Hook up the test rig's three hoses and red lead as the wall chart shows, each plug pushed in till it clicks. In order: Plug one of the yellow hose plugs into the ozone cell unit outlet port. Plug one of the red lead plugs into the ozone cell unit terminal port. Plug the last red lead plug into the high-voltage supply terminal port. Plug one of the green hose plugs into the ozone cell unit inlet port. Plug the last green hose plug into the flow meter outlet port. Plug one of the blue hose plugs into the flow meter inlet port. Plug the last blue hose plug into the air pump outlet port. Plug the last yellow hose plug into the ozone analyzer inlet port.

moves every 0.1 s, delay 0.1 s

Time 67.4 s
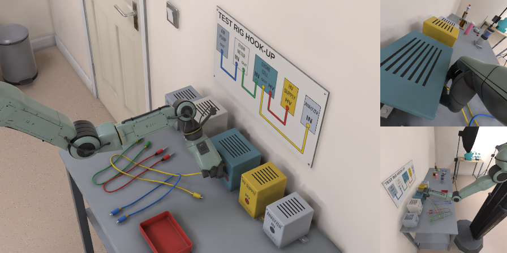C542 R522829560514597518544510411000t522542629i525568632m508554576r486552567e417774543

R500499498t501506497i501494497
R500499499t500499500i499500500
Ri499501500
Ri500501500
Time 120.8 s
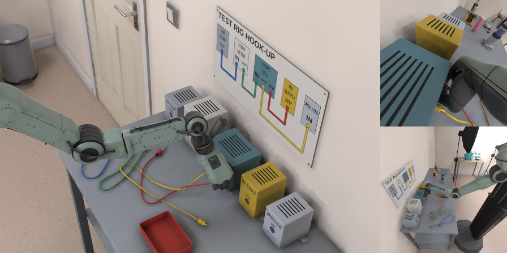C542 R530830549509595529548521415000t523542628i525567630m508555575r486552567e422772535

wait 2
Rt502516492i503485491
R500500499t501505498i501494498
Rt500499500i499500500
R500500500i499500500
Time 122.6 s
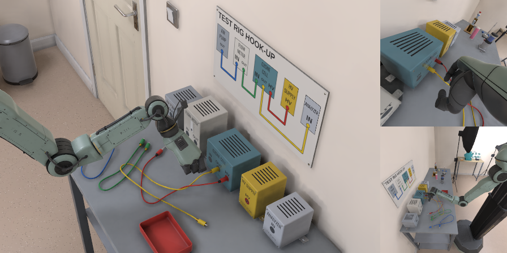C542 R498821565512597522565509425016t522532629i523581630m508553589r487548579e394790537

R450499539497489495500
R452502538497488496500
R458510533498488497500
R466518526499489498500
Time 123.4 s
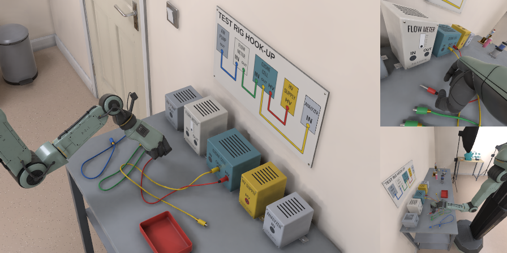C542 R471830587515597522584500446016t522532629i523581630m508553589r487548580e371798533

R498504501
hold
R500500500
hold
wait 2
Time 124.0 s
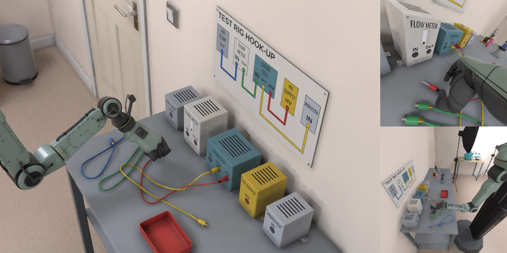C542 R470832587514597522585500447016t522532629i523581630m508553589r487548580e371798532

R502503504500502500500
R503507508500504500500
R505510509
R506511509500501500500
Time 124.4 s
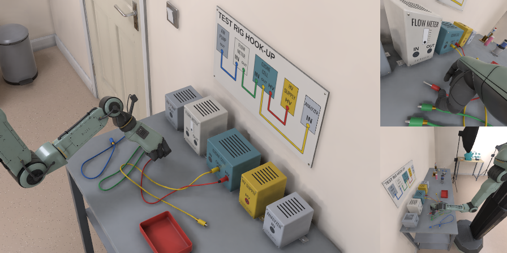C542 R471834589515597521583500444016t522532629i523581630m508553589r487548580e373797534

R505510508i500499500
R503510505t500502500i500498500
R501508502500500500500t500503500
R500506501t500505498i500496498m500500499r500500499
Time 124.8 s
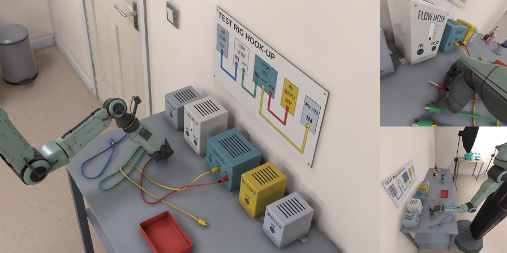C542 R473838592515597522582500443013t523534629i523579630m508553589r487548580e374796536

R500507500t501511496i502489496m500500496r500500497
R500508500t501518492i503483491r500500496
Rt501519492i503482491m500500496
R499502500t501515494i502486494m500500496r500500497
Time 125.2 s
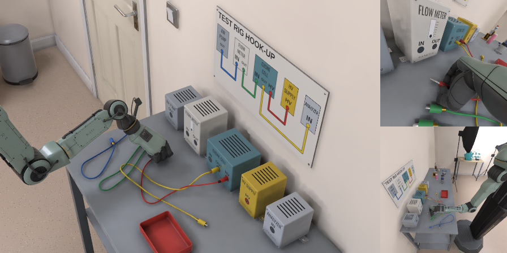C542 R473840592514597521582500443002t523542626i525572627m508553586r487548576e374796536

Rt502516493i503486494m500500496r500500497
Rt502516491i503485493m500500496r500500497
Rt502519489i504481491m500500496r500501497
Rt501519489r500501497
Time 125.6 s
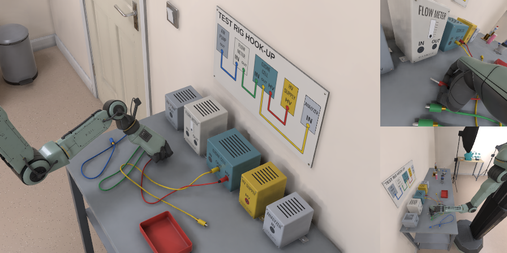C542 R473840592515597521582500443000t524543627i525571628m508553580r487549572e374797536

Rm500500497r500501497
R500500500t502519489i504481489m500501497r500501497
R500494500
R501487500
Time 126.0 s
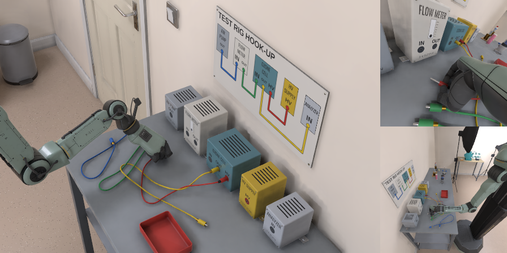C542 R473840592515597521582500443000t524544627i524571629m508554577r487550569e374797536

R501476499t502519489r500502499
R502468497
R505459494
R507452490
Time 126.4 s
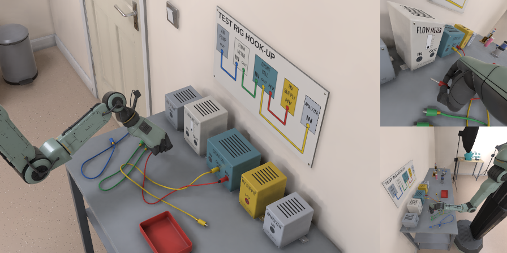C542 R474826591515596522582500443000t523544627i524571630m508554576r487552568e376796537

R510446487
R513444483500501501500
R518449476500502501500
R524456468500504501500
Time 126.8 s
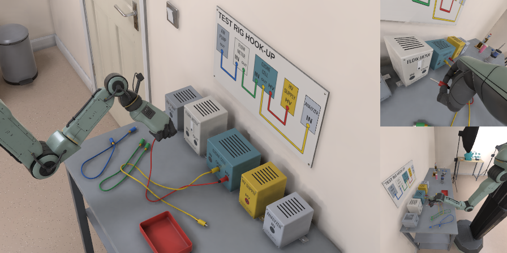C542 R478805584515596522582500443000t523544627i524571630m508554576r487552568e382794540

R530469460500506502500
R535482454501507502500
R537493451501508502500
R536497451501509501500
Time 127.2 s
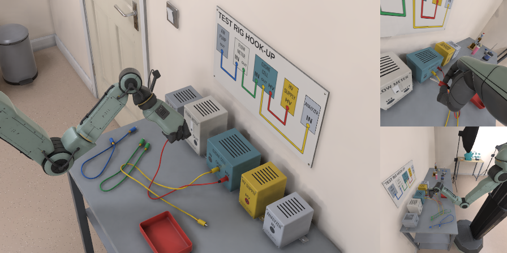C542 R494793563514597522575504434000t523544627i524571630m508554576r487552568e397788538

R536499451501509501500
R537500451501509501500
R537503451501509501500
R536507451501509501500
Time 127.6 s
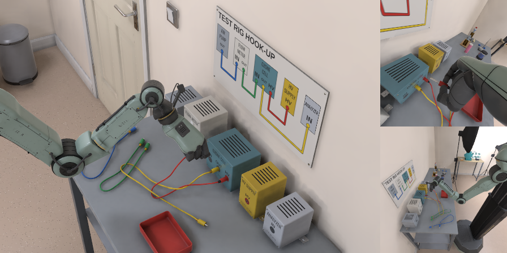C542 R508793544514596522567507426000t523544627i524571630m508554576r487552568e405785533

R534516454502509501500
R532526457501509500500
R527538463500508499500
R522546470500507499500
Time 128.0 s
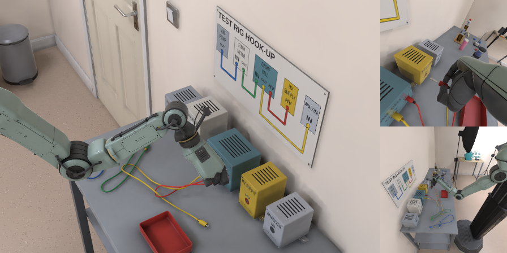C542 R522802524515596523557511418000t523544627i524571630m508554576r487552568e414780526

R515547480500505499500
R510543487500504499500
R506536492499503499500
R505528494499502499500
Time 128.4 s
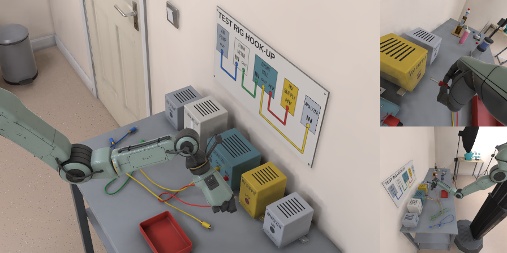C542 R529823515516596522550511414000t523544627i524571630m508554576r487552568e416779522

R503518497500502499500
R501510498
R500505499
hold
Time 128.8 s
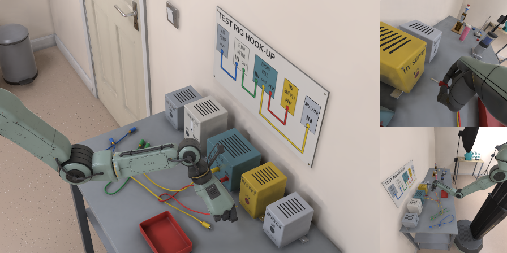C542 R530828514517596522549511414000t523544627i524571630m508554576r487552568e416779521

hold
R504500504499499500500
R508501507500498500500
R511501508500497500500
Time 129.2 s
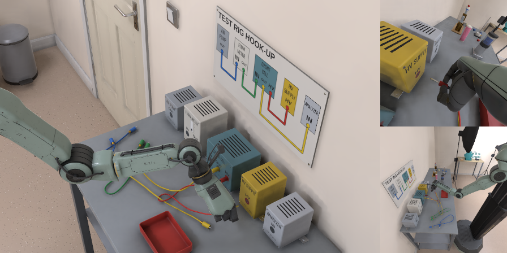C542 R532829515517596522550511414000t523544627i524571630m508554576r487552568e417778522

R511502508500497500500
R509501507500498500500
R506501505500498500500
hold
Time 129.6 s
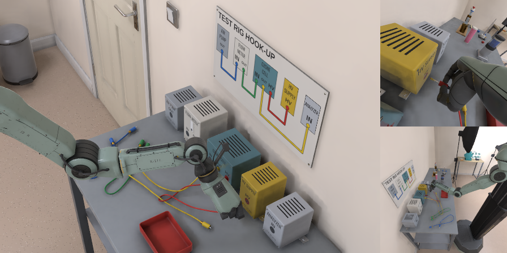C542 R536830518516596522553511416000t523544627i524571630m508554576r487552568e421775523

R501499501
hold
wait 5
R501500501i504481488
R503500501
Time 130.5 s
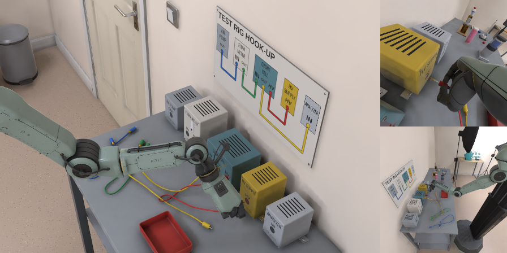C542 R536829518516596523554511416000t523544627i524571630m508554576r487552568e421775523

R503500502
R503500502
R504500503
R506499503
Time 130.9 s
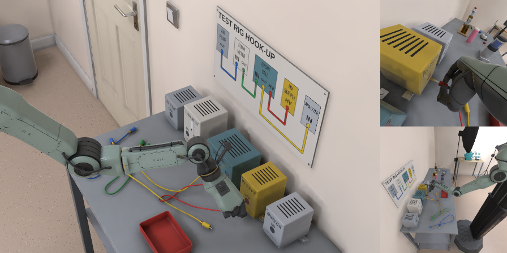C542 R538829519516596523554511416000t523544627i524571630m508554576r487552568e423774523

R506500504
R507500505
R507500505
R507499505
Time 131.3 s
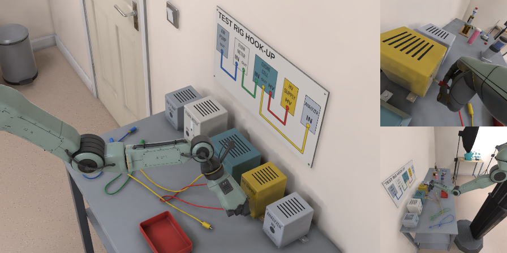C542 R540830521516596523554511416000t524544627i524571630m508554576r487552568e425771524

R507499506
R507500507
R506500506
R506499507
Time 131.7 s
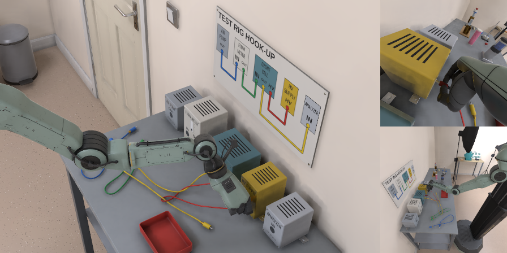C542 R542830522516596522553511416000t523544627i524571630m508554576r487552568e428769525

R507499508
R509500508
R509500508
R508500508
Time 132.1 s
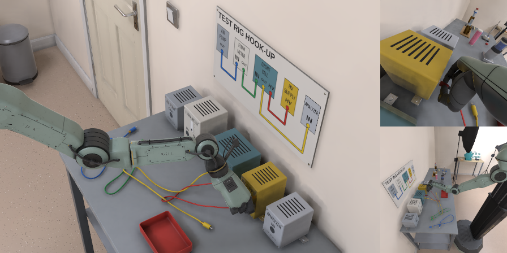C542 R544829523516596523553511416000t522544627i524571630m508554576r487552568e429767525

R506500507
hold
hold
hold
R501500503
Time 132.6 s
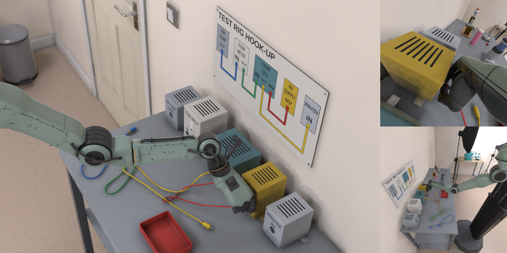C542 R545829524516596523553511416000t522544627i524571630m508554576r487552568e431765526

R500500500
R499500499
R498500499
R498500499
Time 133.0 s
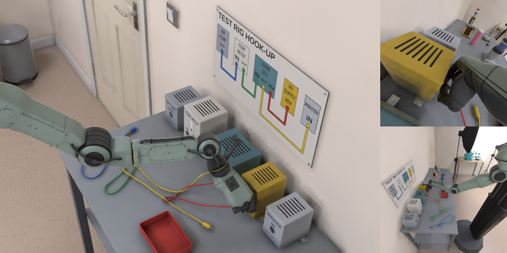C542 R545829524516596523554511416000t522544627i524571630m508554576r487552568e430766526

hold
R498500498
hold
Rt502514493i503485491
R499500499t501505498i501494497
R499500500t500499500i500501500
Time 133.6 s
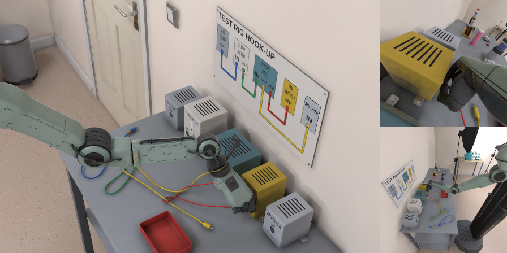C542 R545829523516596523554511416000t523544627i525571630m508554576r487552568e430766525

hold
R500501500t500499500i500501500
Rt500499500i500501500
R499500500t499497500i499503500
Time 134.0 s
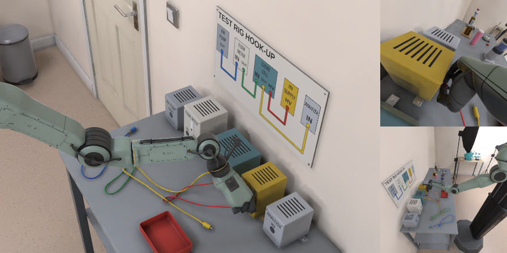C542 R545829523516596522554511416002t523542628i524572630m508554576r487552568e430766525

R496495498t499494501i499506500m500499504r500498503
R491490496t499493501m500498508r500497507
R484485497500499499500t500496501i500502501m500498509r500497508
R476484502499497500500t500498500i500501500m500500507r500498507
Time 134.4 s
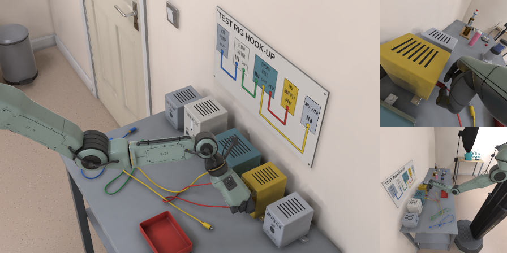C542 R542826522516596523554511416010t522536628i523578630m508552582r487549572e428768525

R468488517497494500500t500496500i499504500m500501505r500499505
R463494532496491499500t500492501i499507500m500501504
R459498540496490499500t500489501i499510500r500500502
R456498544496489499500t499489503i498511503
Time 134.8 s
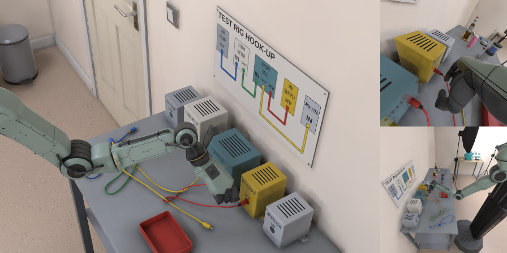C542 R527822531516597520562506422018t522530629i523583630m508553589r487548579e415780527

R455498545496488499500t496489509i497511509
R455498544496488499500t496489514i497510514
R455499544496488499500t498491514i499507515
R455499545496488499500t502494511
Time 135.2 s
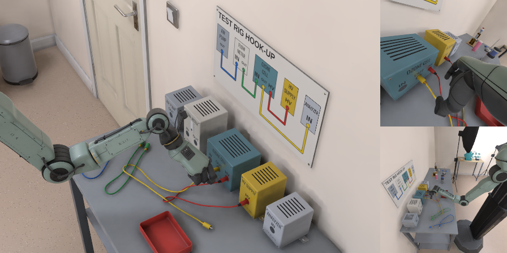C542 R505821553515598515576498435042t518514643i519598645m508553589r487548579e393791532

R455498545497488498500i500503505
R454498545497488498500t502500502
R454498545497488498500t500499501
R456499544497489498500
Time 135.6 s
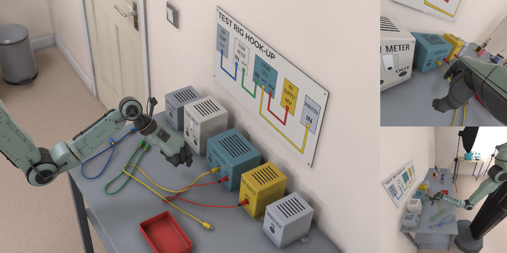C542 R486820572517598513586492449046t521512649i519602650m508553589r487548579e379796534

R460501539497489498500t498498500
R466504533498489499500
R474507526499489500500
R480509520500489500500
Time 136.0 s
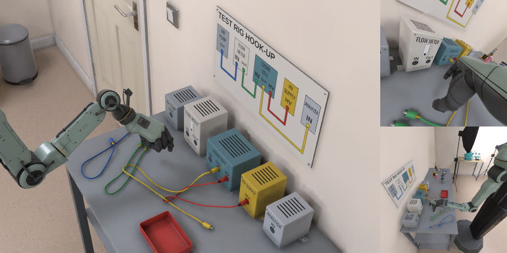C542 R471821587517598511593488464048t519510649i519602650m508553589r487548579e371798533

R487509512501492500500
R493506506501495500500
hold
R499501501
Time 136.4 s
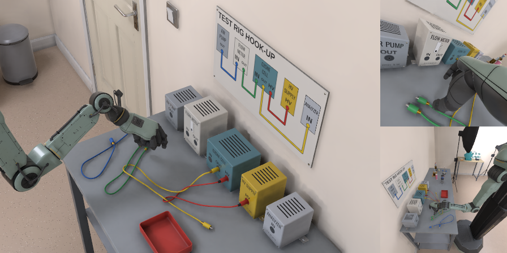C542 R467824590517598513595487472048t519510649i519601650m508553589r487548579e368798531

hold
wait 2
R500508500
R500515500
R500517500
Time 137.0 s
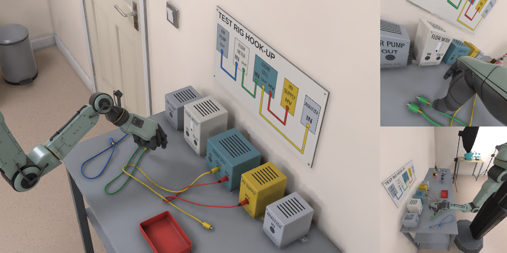C542 R467826590516598513595488472048t519510649i519602650m508553589r487548579e367799530

R500515500
R500513500
R500511500
R501507500
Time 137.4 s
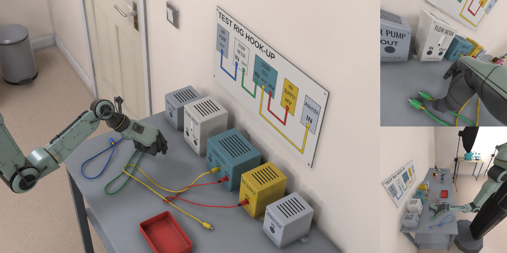C542 R467832590516598513595488472048t519510649i519602650m508553589r487548579e366799529

R503503499
R506502498
R510502497t500501500
R514502496t500502500
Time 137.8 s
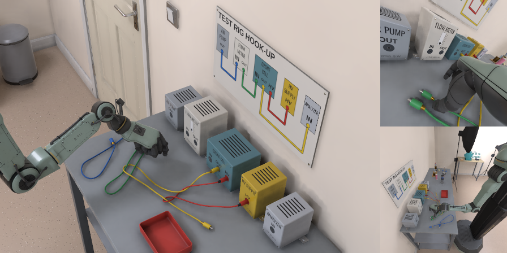C542 R468834590516598514595488472049t519509649i519602650m508553589r487548579e367799529

R516502495t500503500
R518502495
R520502494t500504500
R519502494
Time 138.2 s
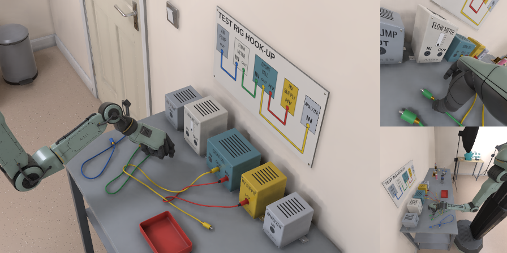C542 R475834588516598514595489472049t520509648i519602650m508553589r487548579e370798531

R517502495i500498497
R510499497t500505494i500495491
R504496499t501509486i501492486
R497487501t502510481i502491484
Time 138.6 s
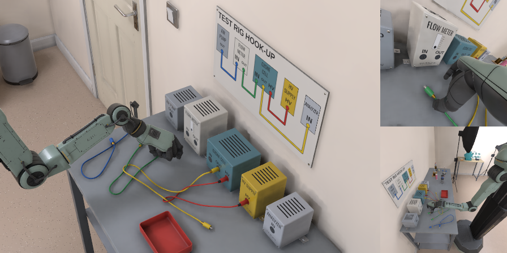C542 R481833586516598514595489472041t520514646i519597644m508553589r487548579e374797532

R493481502t502508485i503491489
R495487501t501508493i502491495
R499496500t500507498i501492499
Rt500505500
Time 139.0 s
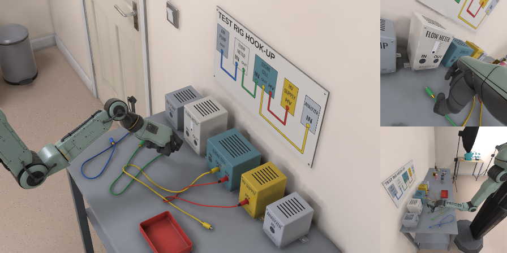C542 R479828587517598514595488472024t522525629i523585631m508553589r487548579e373797533

Rt500504501i500499500
Rt501502499i501493498m500500499r500500499
R499499500t500499500i500499500m500500501r500500501
Rt500501499
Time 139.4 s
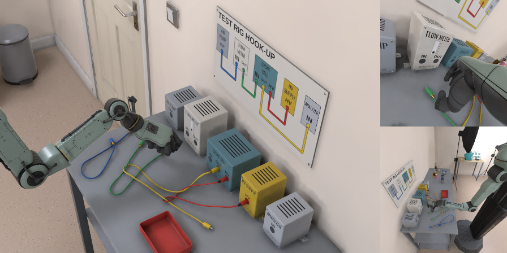C542 R479828587517598513595488472016t522530629i523579630m508553589r487548579e373797533

R499501500501502501500t500504499i500498499m499500500r500501500
R498502501502506502500t500503500i500501500m499500500r500501500
R497503502503510502500
R495504503503513502500
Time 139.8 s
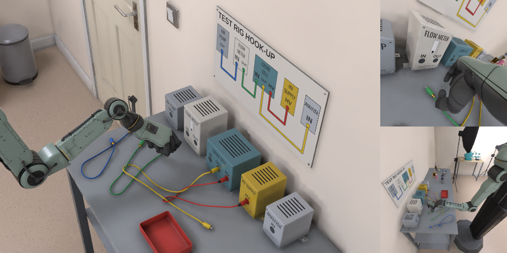C542 R479828587516598514594489468014t522533628i523578629m508553589r487549579e374797533

R493505503505516503500r500499500
R494506503506517503500
R495505503505515503500
R496503502503512502500
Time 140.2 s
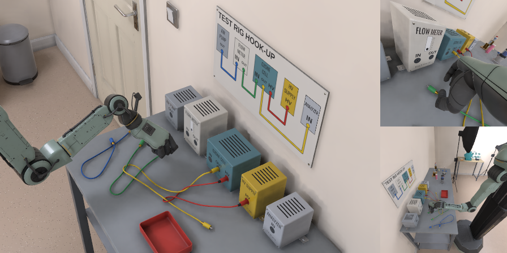C542 R476830588516597518584496447015t522532629i523580630m507553590r487548580e375796536

R497503501502508501500
R498501501502504501500
hold
R500500500500501500500
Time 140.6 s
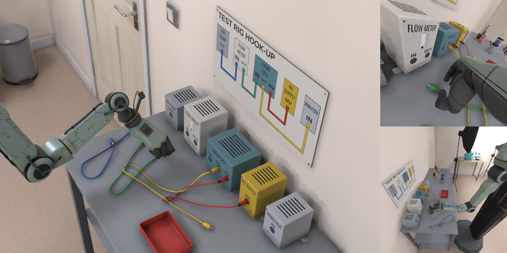C542 R475832589517597520577500436015t522532629i523580630m507553590r487548580e377796538

hold
hold
hold
R502503503
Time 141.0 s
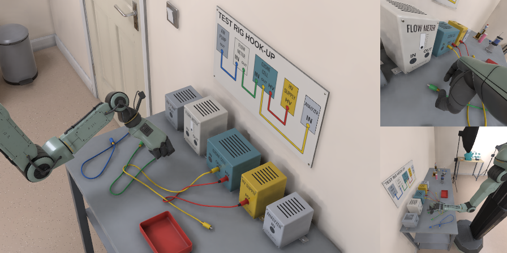C542 R475832589517597520576500435015t522532629i523580630m507553590r487548580e377795538

R505507506
R507510508
R507511508
R505511507
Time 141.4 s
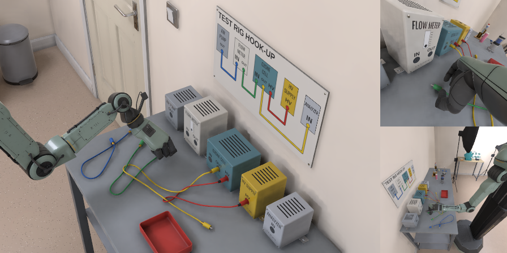C542 R477835592517597520576500435015t522532629i523580630m507553590r487548580e378795540

R503509505t500502500i500499500
R502508502t500503500
R501507500t500505499i500496499m501500499r500500499
R500505499t500501500i500499500m501500500r500501500
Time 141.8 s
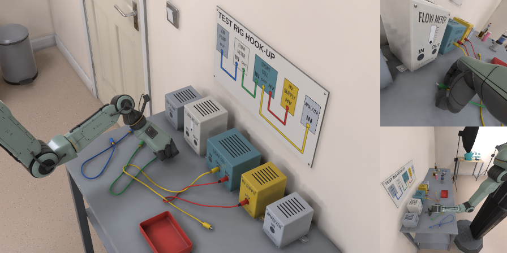C542 R479839594517597520576500435012t522535629i523579630m508553589r487548579e380794541

R500504500t500502500i500496500
Rt500502501i500496501r500500501
hold
Rt500503500i501495500
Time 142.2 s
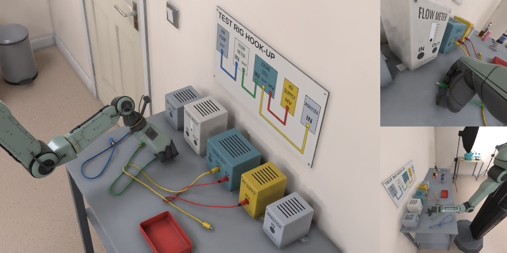C542 R479840594517597520576500435007t522538629i524575631m508553589r487549580e380794541

Ri501495500
Rt500502500i501495500
Rt500502500i501495500
R500500499t500503498i500495497m500500499r500500499
